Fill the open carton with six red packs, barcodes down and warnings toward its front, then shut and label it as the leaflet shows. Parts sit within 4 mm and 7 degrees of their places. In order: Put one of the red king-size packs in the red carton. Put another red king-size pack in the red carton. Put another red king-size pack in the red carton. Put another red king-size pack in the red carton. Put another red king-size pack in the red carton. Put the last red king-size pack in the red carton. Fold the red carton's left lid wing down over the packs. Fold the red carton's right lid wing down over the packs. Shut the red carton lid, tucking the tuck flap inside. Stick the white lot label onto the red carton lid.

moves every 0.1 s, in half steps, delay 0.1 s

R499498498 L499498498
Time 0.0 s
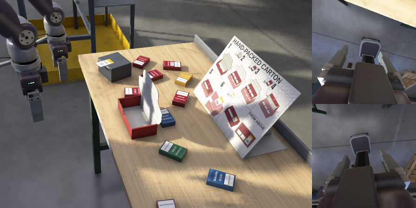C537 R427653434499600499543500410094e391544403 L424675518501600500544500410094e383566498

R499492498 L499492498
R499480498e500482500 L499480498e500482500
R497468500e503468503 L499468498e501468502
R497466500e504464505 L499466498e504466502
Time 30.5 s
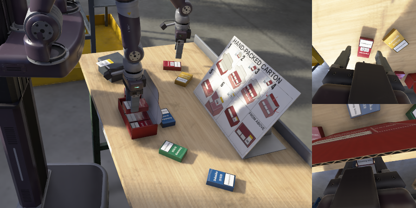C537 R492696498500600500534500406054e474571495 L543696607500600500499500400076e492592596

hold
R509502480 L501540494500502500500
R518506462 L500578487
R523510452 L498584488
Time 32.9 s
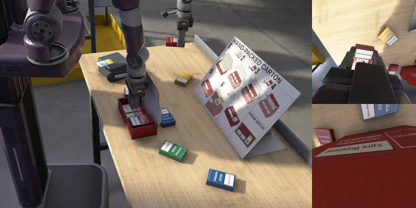C537 R492702509494599514533516407020e474579496 L543681605500600500498500400054e489581595

R488530533
R493520519
R496508508
hold
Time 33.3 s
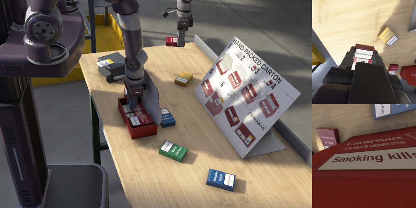C537 R491707513494599515533517407020e474583499 L543681605500600500498500400054e489581595

hold
hold
hold
R495500507
R493502511
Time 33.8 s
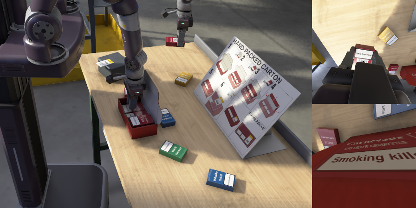C537 R491707513494599516533517407020e474583499 L543680605500600500498500400054e489581595

R493502514
R493504514
R495508507
R496512501
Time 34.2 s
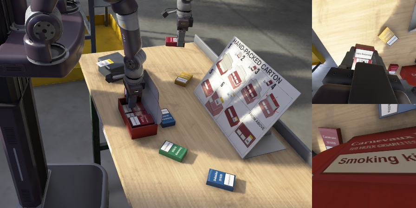C537 R490708516494599516533517407020e473585501 L543680605500600500498500400054e489581595

R497510500
R499502498502500499503
R499502498
R500502497
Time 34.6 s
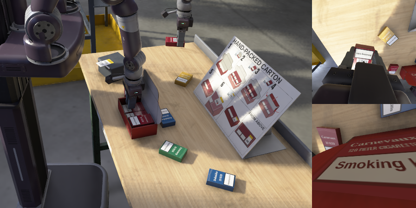C537 R490709516494599516533517407022e473585501 L543680605500600500498500400054e489581595

hold
hold
hold
R500500497
R502492490
